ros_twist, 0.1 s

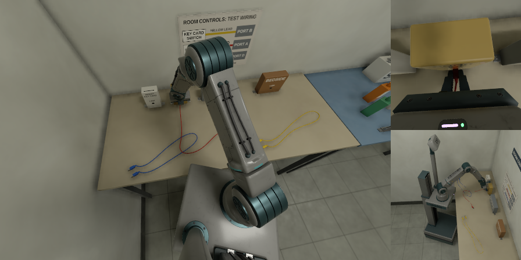R 569 370 872, 43 15 -89, 35 -94 1, 13. Base. Head 11 60. Camera -14 161 1565, 49 10 -87, 19 -98 0

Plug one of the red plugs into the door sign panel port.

twist: {linear: {x: -0.020, y: -0.010, z: 0.006}, angular: {x: -0.04, y: 0.13, z: -0.07}}
gripper: {position: 0.000}
cmd_vel: {linear: {x: 0.000, y: 0.000}, angular: {z: 0.00}}
head: {pan: 0.00, tilt: 0.00}
